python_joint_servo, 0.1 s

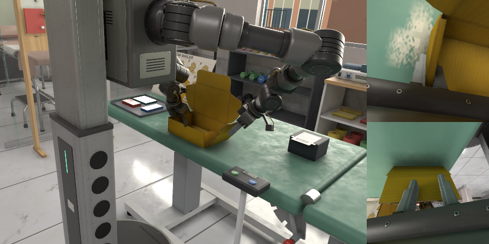R joints 80 53 -117 109 -33 12 35, 413 -219 99, -11 60 -79, -96 -27 -8, 37. L joints 74 8 -122 108 -69 -52 13, 445 99 25, 46 0 -89, 0 -100 0, 9. Torso joints 725. Base. Camera -526 -882 564, 66 66 -36, 72 -69 5
right.servo_j([1.404, 0.918, -2.038, 1.901, -0.584, 0.212, 0.612])
right.gripper.move(0.037)
left.servo_j([1.291, 0.134, -2.124, 1.888, -1.200, -0.915, 0.222])
left.gripper.move(0.009)
torso.move(0.725)
base.move(0.000, 0.000, 0.000)

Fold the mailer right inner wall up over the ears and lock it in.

right.servo_j([1.470, 0.845, -2.046, 1.969, -0.680, 0.102, 0.642])
right.gripper.move(0.041)
left.servo_j([1.279, 0.123, -2.131, 1.875, -1.211, -0.938, 0.252])
left.gripper.move(0.000)
